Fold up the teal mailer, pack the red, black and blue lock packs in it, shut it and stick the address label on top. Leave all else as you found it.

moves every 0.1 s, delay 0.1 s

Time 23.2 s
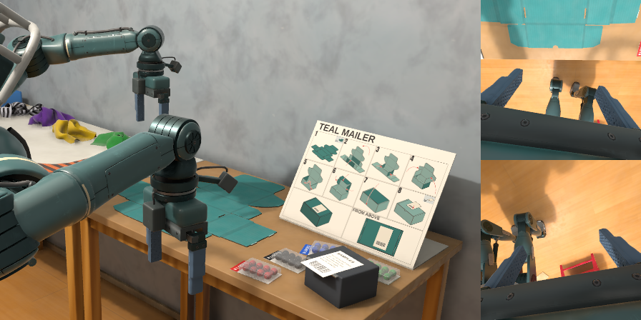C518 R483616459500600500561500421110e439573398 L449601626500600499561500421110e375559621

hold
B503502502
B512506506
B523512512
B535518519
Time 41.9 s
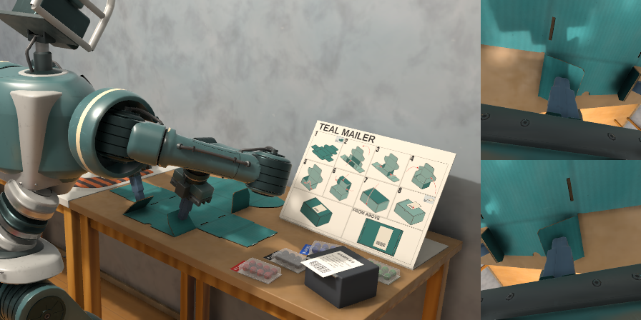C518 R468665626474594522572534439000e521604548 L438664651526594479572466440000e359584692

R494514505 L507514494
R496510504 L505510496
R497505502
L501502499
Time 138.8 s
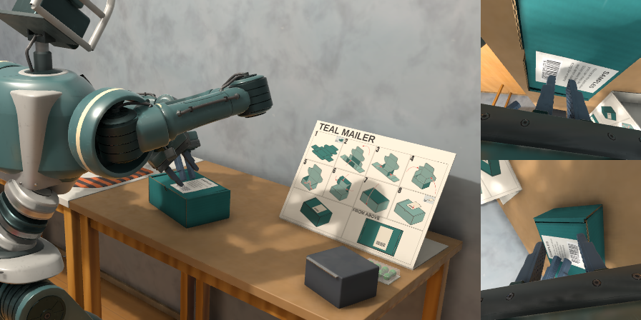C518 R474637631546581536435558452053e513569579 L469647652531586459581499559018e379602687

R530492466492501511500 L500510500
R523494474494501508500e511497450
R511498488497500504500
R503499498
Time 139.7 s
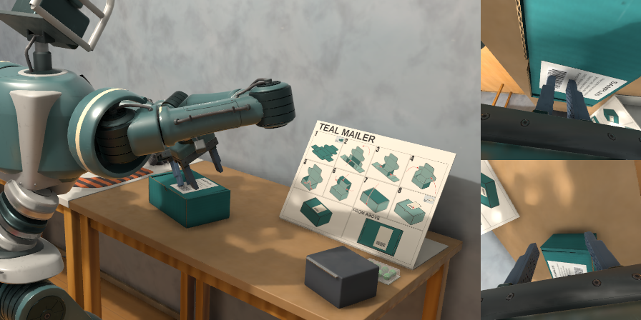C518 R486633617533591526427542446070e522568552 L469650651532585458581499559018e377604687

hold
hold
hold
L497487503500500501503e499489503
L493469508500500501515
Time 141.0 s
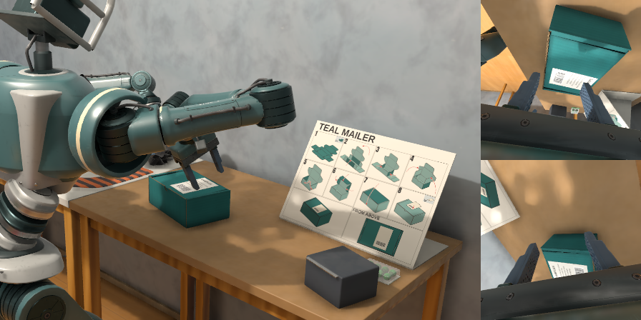C518 R486633617533591526427542446070e522568552 L448632672531585458581499559071e355595691

L483492518
R500501500
hold
hold
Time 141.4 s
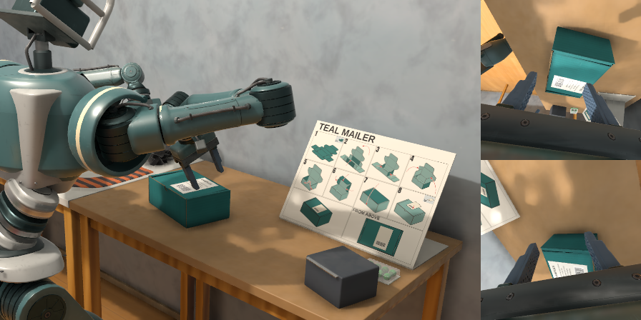C518 R486633617533591526427542446070e522568552 L441629678531585458581500559071e351593691

hold
hold
R515496481499500502503
R529493462497500504505
R535491451497500505500
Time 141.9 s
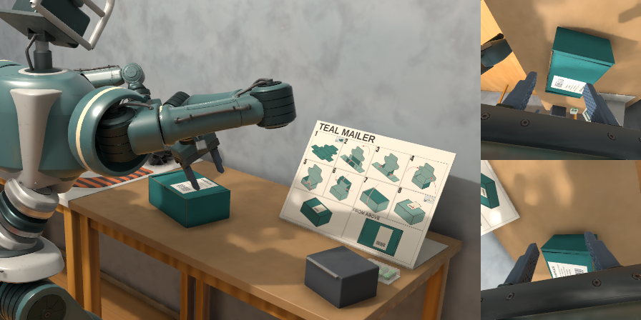C518 R491632613532592525426540446075e523569539 L441629678531585458581500559071e351593691

R534491453497500505503
R535491453496500505500
R535492453496500505500
R535491453496500505500
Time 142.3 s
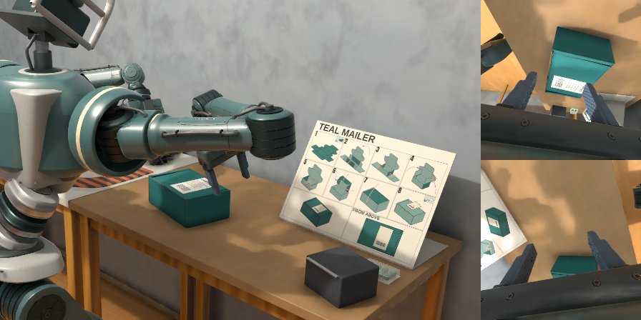C518 R506628593525595520424532444078e516577507 L441629678531585458581500559071e351593691

R533492456497501505500
R520495473
R507498490499500500503
hold
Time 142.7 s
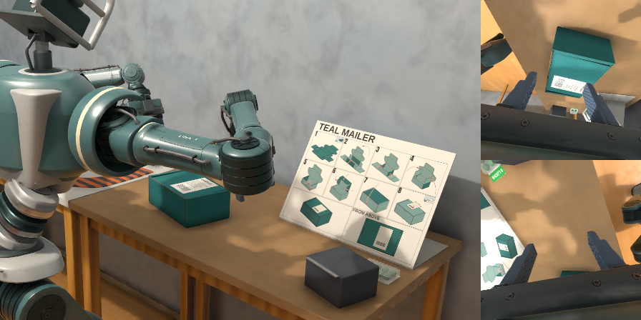C518 R517626578520596517421526444079e508582494 L442629678531585458581500559071e351593691

hold
hold
hold
hold
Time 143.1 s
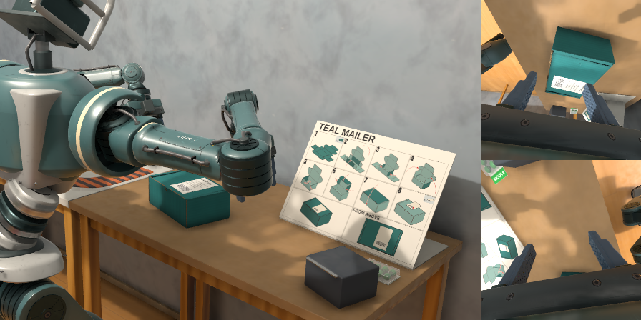C518 R517626578520596517422526443081e509582494 L442629678531585458581500559071e351593691

hold
hold
hold
hold
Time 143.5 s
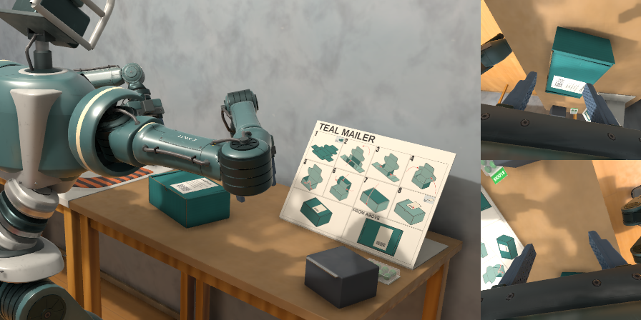C518 R517626578521596517422526443081e509582494 L442629678531585458581500559071e351593691

hold
hold
hold
hold
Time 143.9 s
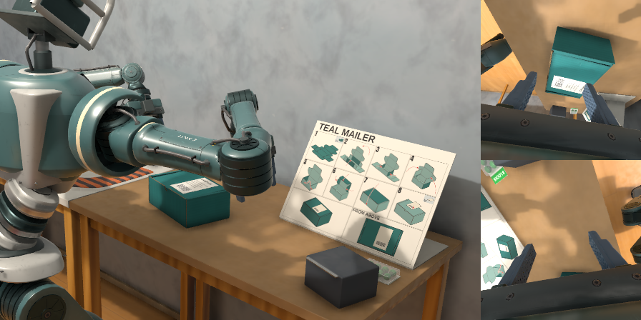C518 R517626578521596517422526443081e509582494 L442629678531585458581500559071e351593691

done
